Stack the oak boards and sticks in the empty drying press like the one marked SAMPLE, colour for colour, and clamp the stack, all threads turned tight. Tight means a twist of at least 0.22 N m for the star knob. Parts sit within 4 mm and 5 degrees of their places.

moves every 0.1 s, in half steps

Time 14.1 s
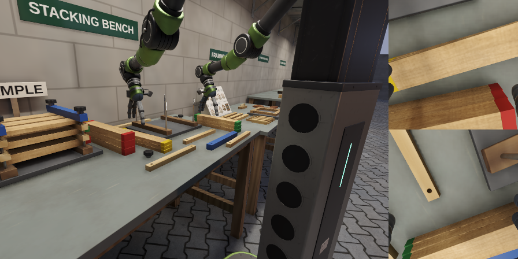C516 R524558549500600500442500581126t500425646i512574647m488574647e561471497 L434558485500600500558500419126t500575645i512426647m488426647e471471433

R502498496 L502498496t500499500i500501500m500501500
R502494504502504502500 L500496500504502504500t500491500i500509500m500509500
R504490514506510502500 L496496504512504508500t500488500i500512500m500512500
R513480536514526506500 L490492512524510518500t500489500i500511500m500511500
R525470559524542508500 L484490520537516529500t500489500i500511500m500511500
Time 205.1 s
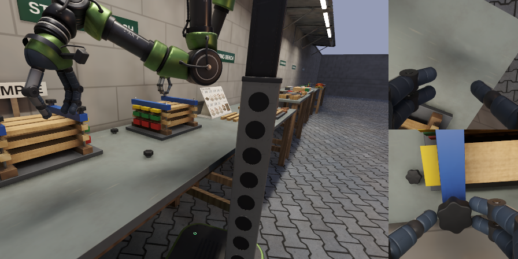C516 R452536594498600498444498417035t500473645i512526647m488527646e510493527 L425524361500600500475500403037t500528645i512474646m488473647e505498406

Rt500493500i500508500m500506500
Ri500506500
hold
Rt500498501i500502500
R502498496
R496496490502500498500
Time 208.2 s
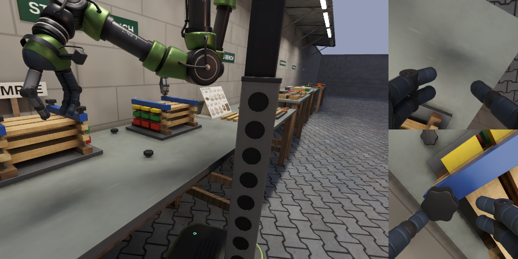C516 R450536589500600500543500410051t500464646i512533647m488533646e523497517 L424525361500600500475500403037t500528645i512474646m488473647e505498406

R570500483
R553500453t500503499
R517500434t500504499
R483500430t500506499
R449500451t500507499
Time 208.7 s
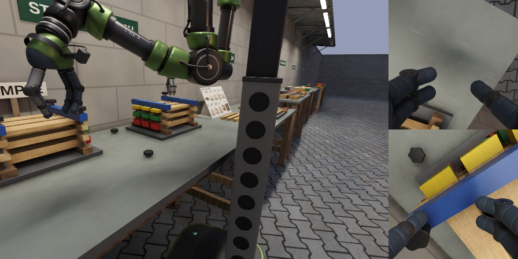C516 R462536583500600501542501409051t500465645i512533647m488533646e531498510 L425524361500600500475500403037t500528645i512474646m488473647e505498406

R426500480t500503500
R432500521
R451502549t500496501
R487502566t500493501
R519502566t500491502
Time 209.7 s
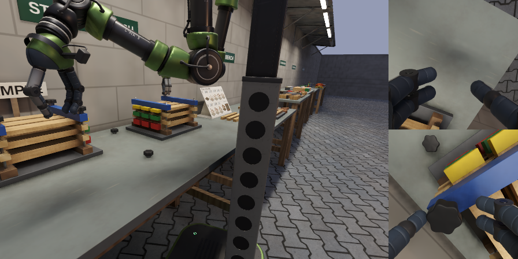C516 R454536592500600500543500410053t500462646i512533647m488533646e523497517 L425524361500600500475500403037t500528645i512474646m488473647e505498406

Rt500504499
hold
R506500498t500503499
R528500497t500503500
R548500493t500503500
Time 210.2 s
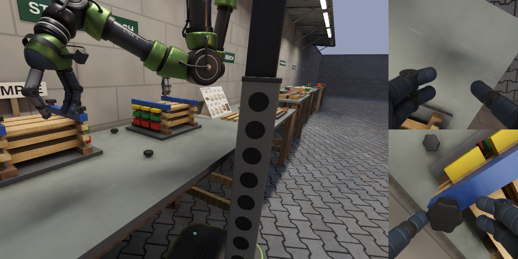C516 R454536592500600500543500410052t500464645i512533647m488533646e523497517 L424524361500600500475500403037t500528645i512474646m488473647e505498406

R557500475t500504500
R549500453t500506499
R521500434t500508499
R489500428t500510499
R455498447
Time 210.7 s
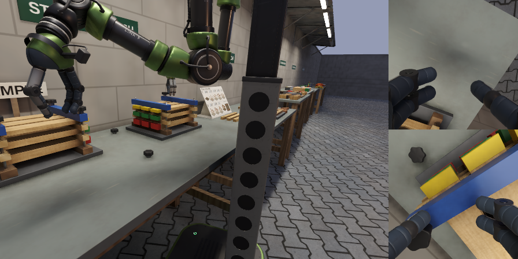C516 R462536584500600500542501409047t500468645i512533647m488533646e531498510 L425524361500600500475500403037t500528645i512474646m488473647e505498406

R432498477
R434500515t500499500
R451502545t500496501
R485502562t500494501
R513500566t500491501
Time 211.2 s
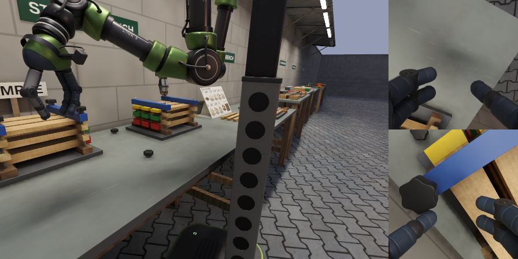C516 R449536585500600500543500410043t500472645i512533647m488533646e523497516 L424525361500600500475500403037t500528645i512474646m488473647e505498406

R521496556t500491501
R517490542t500495500
R505472526t500498500
R498456514t500501500
R496460504t500502500
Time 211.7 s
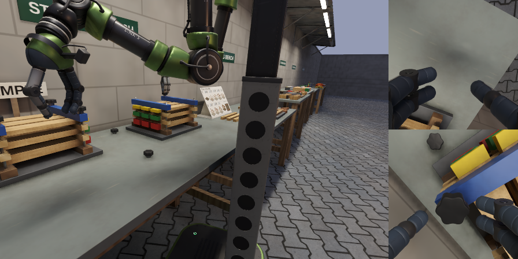C516 R452533594499600500543500410052t500463645i512533647m488533646e521497520 L425524361500600500475500403037t500528645i512474646m488473647e505498406

Rt500503500
Rt500502500
R502496500
hold
hold
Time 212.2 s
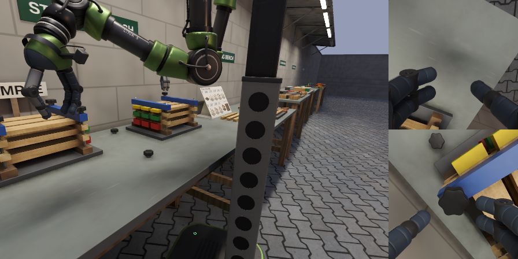C516 R451530593500600500543500410050t500466645i512533647m488533646e520496520 L424524361500600500475500403037t500528645i512474646m488473647e505498406

hold
R502486500
R500470498t500498500i500502500m500502500
R496444494500498500500
R490432484500494500500t500499500
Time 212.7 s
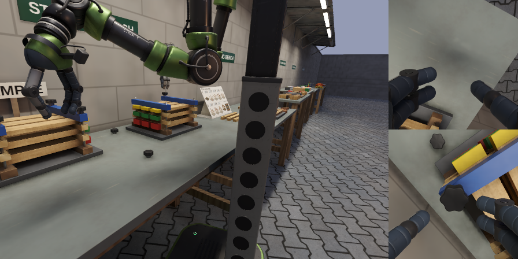C516 R451526593500600500543500410052t500465645i512534647m488534646e519496521 L424524361500600500475500403037t500528645i512474646m488473647e505498406

R475444463500488500500
R457470441500480500500
R434500415500470500500
R418520392500464500500
R406534378500458500500
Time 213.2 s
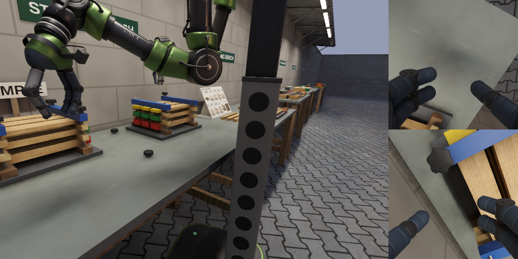C516 R442520583500600501554501416052t500464645i512534647m488534646e516496519 L425524361500600500475500403037t500528645i512474646m488473647e505498406

R403540372498456500500
R401542370498456500500
R401542370498456502500
R401542370498456502500
R401542370498456502500
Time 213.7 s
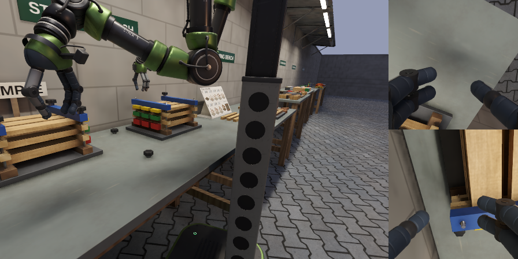C516 R419529554500600500580500440053t500464645i512534647m488534646e512496515 L424524361500600500475500403037t500528645i512474646m488473647e505498406

R401544372500456502500
R403552374500456502500
R408572382500460502500
R418594394498464502500
R436622417498470502500
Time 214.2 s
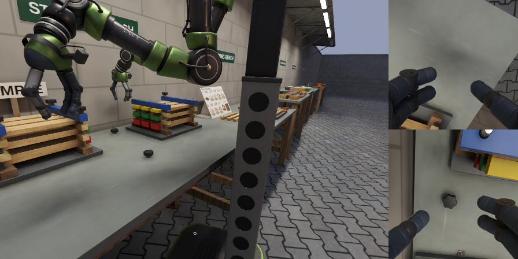C516 R401540530500600501593500464053t500464645i512535647m488534646e501492511 L424524361500600500475500403037t500528645i512474646m488473647e505498406

R453638437498478502500
R473640461498486502500
R486628480
R496598492500496502500
R500568498
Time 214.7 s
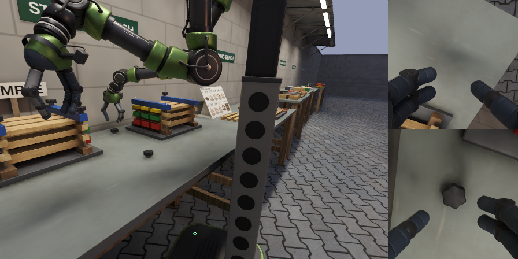C516 R392570519501600500597499477053t500464645i512535647m488534646e492488510 L424524361500600500475500403037t500528645i512474646m488473647e505498406

R502536502
hold
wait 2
R502498500
hold
R502502500
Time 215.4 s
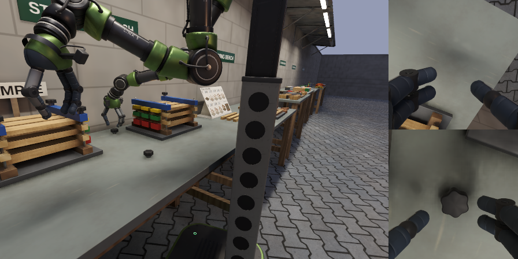C516 R392574519500600500597500477053t500464645i512535647m488534646e490488510 L424524361500600500475500403037t500528645i512474646m488473647e505498406

R502510500
R504520502
R504532502498502500500
R504538502t500505500i500495500m500495500
R504534502
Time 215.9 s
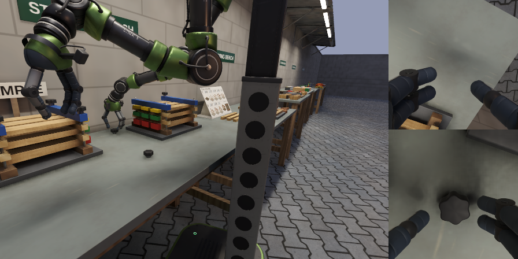C516 R392579519500600500597500477051t500465646i512534647m488533646e487486510 L424524361500600500475500403037t500528645i512474646m488473647e505498406

R502524500t500505500i500495500
R502510500t500505500i500495500m500495500
Rt500505500i500495500m500495500
Rt500505500i500495500
Rt500505500i500495500m500496500
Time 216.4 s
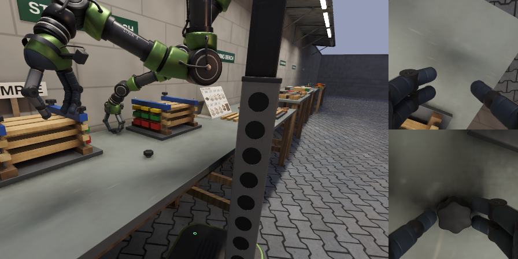C516 R392582519500600499597500476035t500473646i512526647m488526646e485485510 L424524361500600500475500403037t500528645i512474646m488473647e505498406

Rt500505500i500495500m500496500
Rt500501500i500499500m500500501
Rt500508497i500493498m500494498
Rt500516494i500487496m500488496
Rt500522491i500482494m500483494
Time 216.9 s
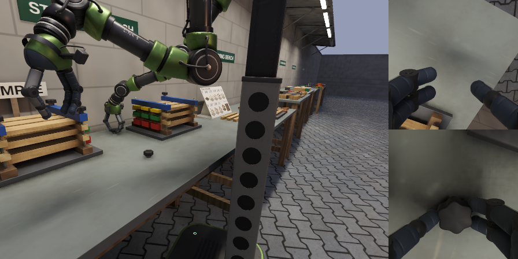C516 R392582519500600499597500476031t500477645i512524647m488525646e485485510 L424524361500600500475500403037t500528645i512474646m488473647e505498406

R502496500
R502488500i500482494m500483495
R502474502
R502448502
R504420504
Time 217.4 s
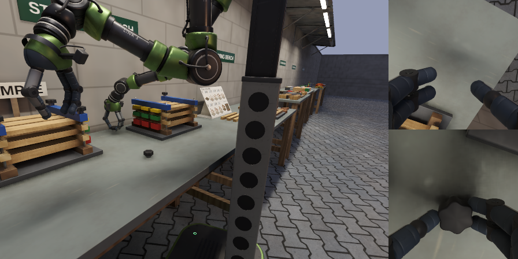C516 R392579519500600499597500476030t500477644i512524647m488525646e488486510 L424524361500600500475500403037t500528645i512474646m488473647e505498406

R510390508500504500500
R518370516500506500500
R529360529500512498500
R541360543500518498500
R555370559500524498500
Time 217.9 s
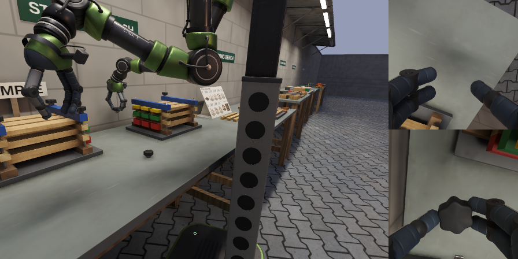C516 R397550524500600500595500469030t500477644i512524647m488525646e499492510 L424524361500600500475500403037t500528645i512474646m488473647e505498406

R565380571500530498500
R572390580500534496500
R574398582498536496500
R568410575498534496500
R561424565498528496500
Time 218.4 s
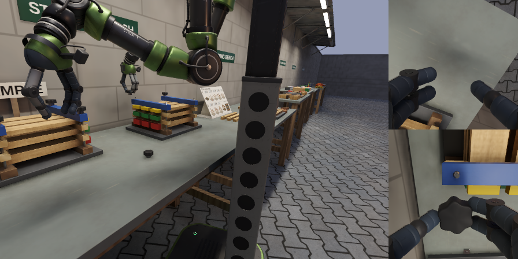C516 R411529540501600498585498448030t500477644i512524647m488525646e507494513 L424524361500600500475500403037t500528645i512474646m488473647e505498406

R545444549500522496500
R531462533500514498500
R518480518t500519493m500482494
hold
hold
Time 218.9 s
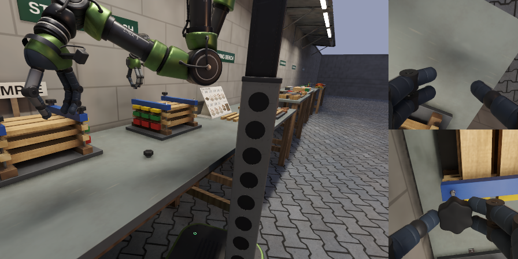C516 R416523545502600498581497441030t500477644i512524647m488525646e508494514 L424524361500600500475500403037t500528645i512474646m488473647e505498406

hold
hold
R500510500
R500524500502502498500
R500548500
R502562500
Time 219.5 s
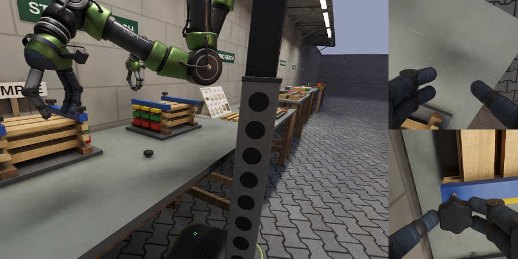C516 R416527546503600499580497440030t500477644i512524647m488525646e508495514 L424524361500600500475500403037t500528645i512474646m488473647e505498406

R502560500
R502548500
R502532500
R502520500500504500500
R502510500500524502500
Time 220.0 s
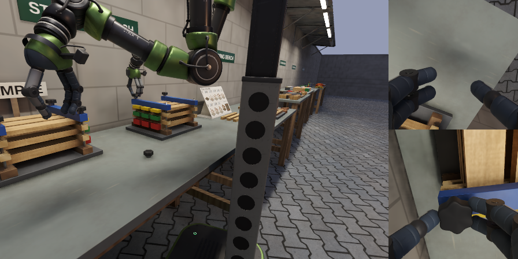C516 R416536546503600499580496440030t500477644i512524647m488525646e510495513 L424524361500600500475500403037t500528645i512474646m488473647e505498406

R502504500500550502500
R502502502500574500500
R502502502500592500500
R502502502502600500500
R502502502502602500500
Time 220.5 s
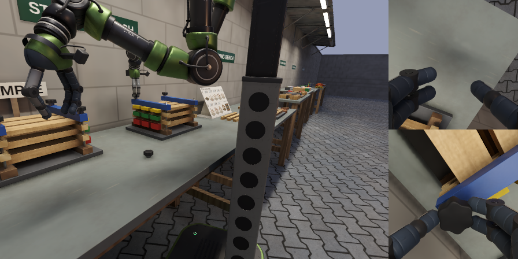C516 R416536546502600497535497406030t500477644i512524647m488524646e506494513 L424524361500600500475500403037t500528645i512474646m488473647e505498406

R502502500502596500500
R502500502500584500500
R502498500500558500500
R502494500
hold
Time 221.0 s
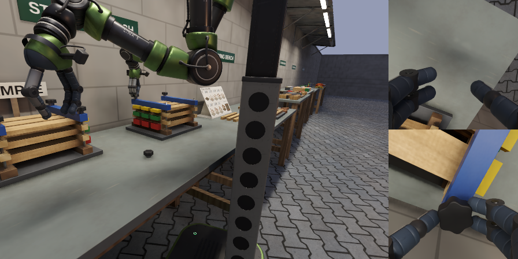C516 R416536546500600497490497401030t500477644i512524647m488524646e499491514 L424524361500600500475500403037t500528645i512474646m488473647e505498406

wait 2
Rt500514496i500486496m500486496
Rt500505499i500495499m500495499
Rt500499500i500501500m500501500
Rt500498500i500502500m500502500
Rt500497500i500503500m500503500
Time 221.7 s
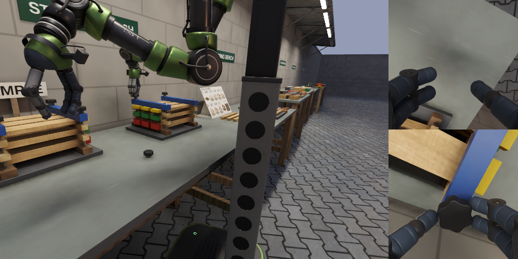C516 R416536546500600497489497401035t500474645i512526647m488526647e498491514 L424524361500600500475500403037t500528645i512474646m488473647e505498406

Rt500497500i500504500m500504500
Rt500493500i500507500m500506500
hold
Rt500495500i500503499
hold
hold
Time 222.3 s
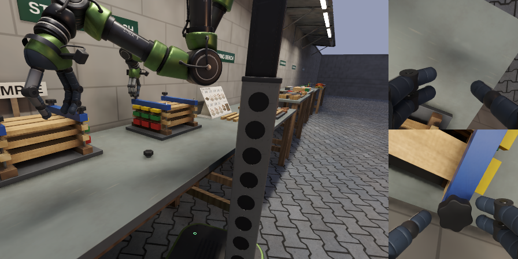C516 R416536546500600497489497401048t500467645i512533647m488532647e498491514 L424524361500600500475500403037t500528645i512474646m488473647e505498406

R502498488504500500500
R504496476508498500500
R525496465508484500500
R547498459504470500500
R549500445500458500500
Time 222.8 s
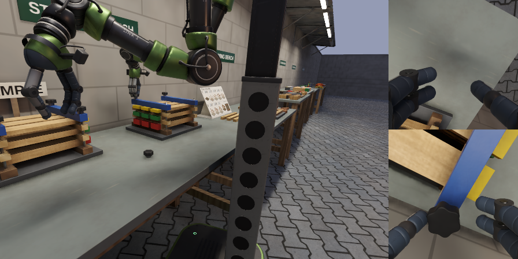C516 R418535542500600500494501400052t500464645i512533646m488533647e503493511 L424524361500600500475500403037t500528645i512474646m488473647e505498406

R533500435500452500500t500504500
R497498436500450500500t500506500
R463498451500448500500t500509500
R440498487498448502500t500507500
R439502525498448500500
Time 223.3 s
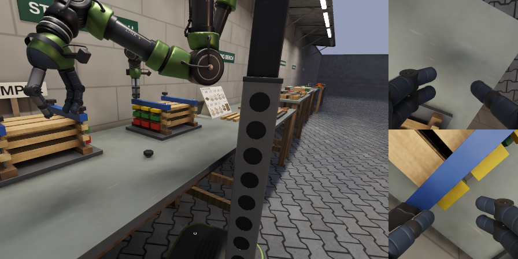C516 R420535531501600501530501405044t500471645i512533646m488533647e509495509 L425524361500600500475500403037t500528645i512474646m488473647e505498406

R465504557498448500500t500497500
R498502576498450502500t500495500
R538500575500450502500t500493501
R569498559500450502500t500493501
R585500526500450500500
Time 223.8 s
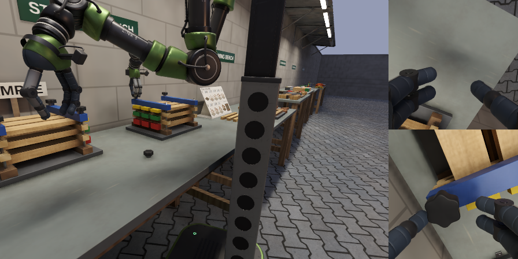C516 R418536543500600500562500422052t500463646i512533646m488533647e513496511 L424524361500600500475500403037t500528645i512474646m488473647e505498406

R580498492500452500500
R557500459500462500500
R525500439500472500500t500506499
R481500436t500508499
R445500449
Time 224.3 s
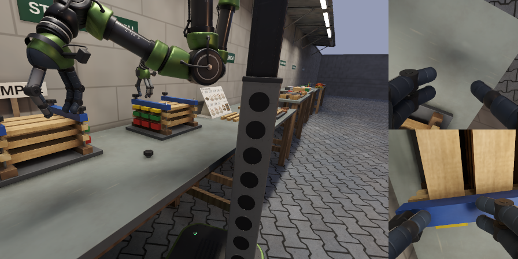C516 R429536538500600501579500439047t500469645i512533646m488533647e525498509 L425524361500600500475500403037t500528645i512474646m488473647e505498406

R428500485
R432502519t500495501
R457502551t500493501
R487500570t500491501
R525500569t500492501
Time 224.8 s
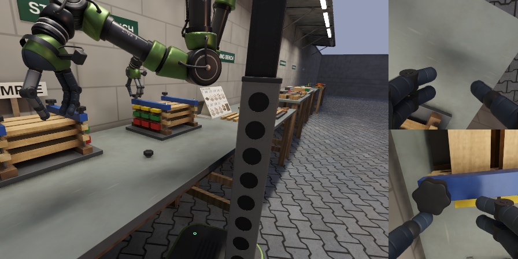C516 R417536539500600501581500441049t500466645i512533646m488533647e514496511 L424525360500600500475500403037t500528645i512474646m488473647e505498406

R555500551
R570498517
R568498481t500502500
R545500451t500504500
R517500430t500507500
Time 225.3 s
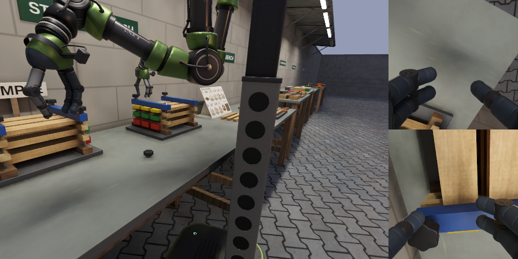C516 R428536545500600501580500440056t500459646i512533646m488533647e524498510 L425524361500600500475500403037t500528645i512474646m488473647e505498406

R477500432t500508500
R443500445
R428500485t500499500
R432502519t500495500
R457502551t500493500
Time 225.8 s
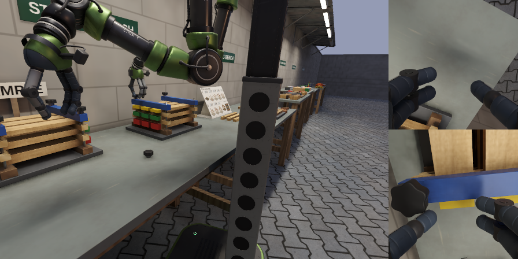C516 R422536534500600501580500440042t500473645i512533646m488533647e518497510 L425524360500600500475500403037t500528645i512474646m488473647e505498406

R485500568t500491501
R505500556t500492501
Rt500496501
Rt500499500
R502496502t500501500
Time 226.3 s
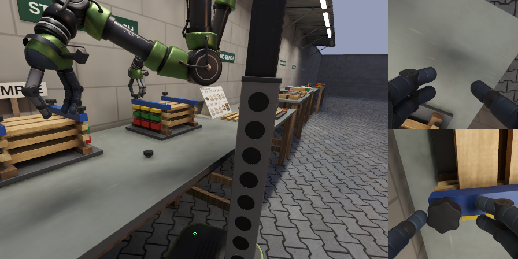C516 R419536544500600500580500441053t500462646i512533646m488533647e515496512 L424524361500600500475500403037t500528645i512474646m488473647e505498406

hold
R498498500t500503500
Rt500503500
R506500502t500503500
R526498511
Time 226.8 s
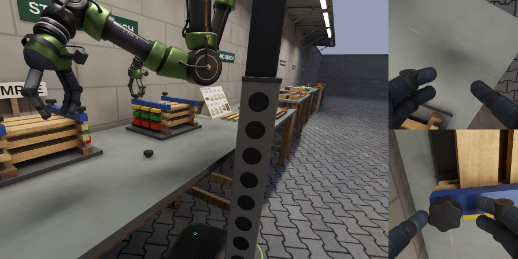C516 R418536544500600501580500440051t500464646i512533646m488533647e515496512 L424524361500600500475500403037t500528645i512474646m488473647e505498406

R548498517t500503499
R564500503
R566500477t500506499
R547500447
R518500426t500510499
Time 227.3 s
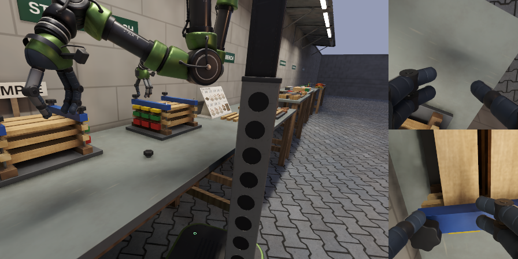C516 R429536544500600501580500440053t500462646i512533646m488533647e524498510 L424524362500600500475500403037t500528645i512474646m488473647e505498406

R475500429t500508499
R441500451
R430500491
R435500527t500496501
R465502555t500493502
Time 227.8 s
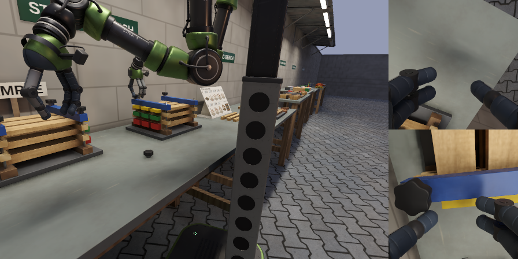C516 R420536535500600501580500441041t500475644i512533646m488533647e517497510 L424525360500600500475500403037t500528645i512474646m488473647e505498406

R497500572t500491502
R537500565t500491501
R565502545t500496500
R572502505
R567500475t500502500
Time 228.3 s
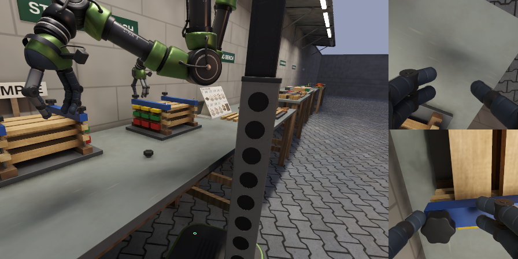C516 R423536546500600500581500441055t500460646i512533646m488533647e520497511 L424524361500600500475500403037t500528645i512474646m488473647e505498406

R553496469t500505500
R538490479t500508500
R524472490t500509500
R516456498t500504500
R510462502t500501499
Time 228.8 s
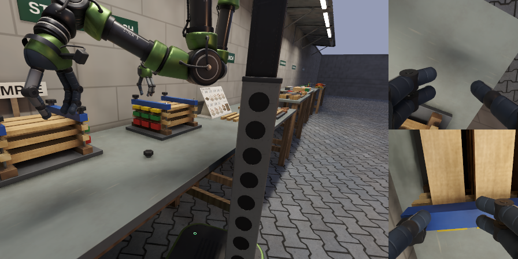C516 R432534542500600501580500440049t500466646i512533646m488533647e527498509 L424524361500600500475500403037t500528645i512474646m488473647e505498406

R506476502
R504492502t500499500
hold
hold
hold
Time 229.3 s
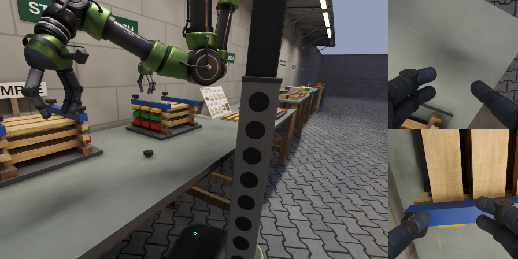C516 R433530542500600500580500441049t500466646i512533646m488533647e527498509 L424524361500600500475500403037t500528645i512474646m488473647e505498406

R498494488500502500500t500498500i500502500m500502500
R497492474500506500500
R489490446500512500500t500499500
R484496420500518500500
R478518396500522500500
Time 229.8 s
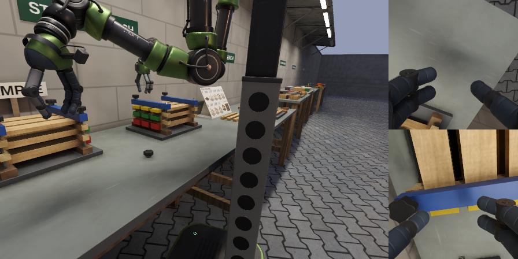C516 R430529533500600501576500435052t500464646i512534646m488534647e525498509 L424524361500600500475500403037t500528645i512474646m488473647e505498406

R476546383500524502500
R480568394498522502500
R484576416498518502500
R491564442498514500500
R495546464
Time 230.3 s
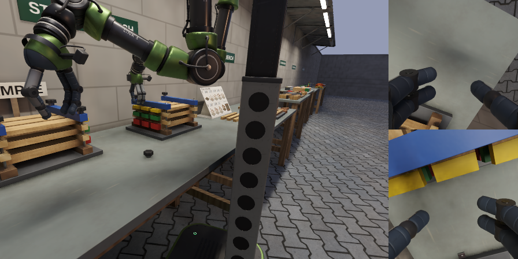C516 R426541515500600500567500425052t500464646i512534646m488534647e524498506 L424524361500600500475500403037t500528645i512474646m488473647e505498406

R498524480
R500510492500502500500
hold
hold
hold
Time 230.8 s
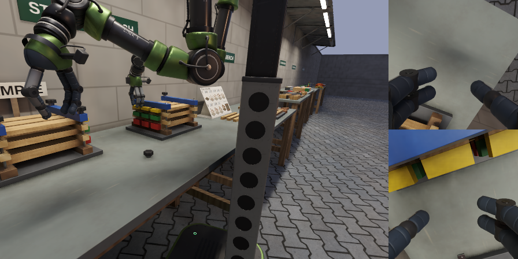C516 R426545512500600500565500424052t500464646i512534646m488534647e523498506 L424524361500600500475500403037t500528645i512474646m488473647e505498406

B498500503
B491500514
B482500528
B473499542
B465499554
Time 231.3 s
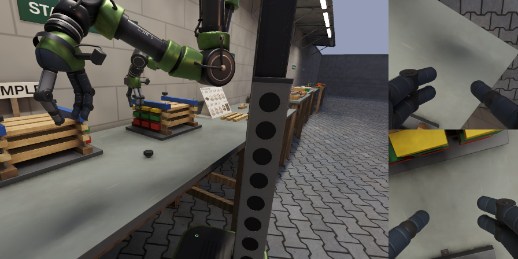C516 R428545499501600500572500431052t500464646i512534646m488534647e525498503 L441525348501600500484500401037t500528645i512474646m488473647e515498402

B458499564
R506498500500500502500 B454498571
B453497574
B454497573
B456498569
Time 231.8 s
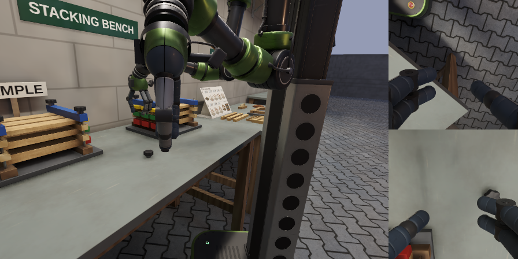C516 R443544464500600500588500452052t500464646i512534646m488534647e535498493 L495524321500600500511500401037t500528645i512474646m488473647e551498393

B460498563
B466499554
B474499542
B483500528
B492500513
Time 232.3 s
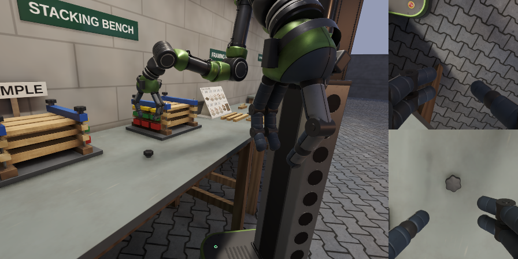C516 R457544445499600500594501467052t500464646i512534646m488534647e543498488 L531524313500600500526500404037t500528645i512474646m488473647e576498392

hold
hold
hold
hold
hold
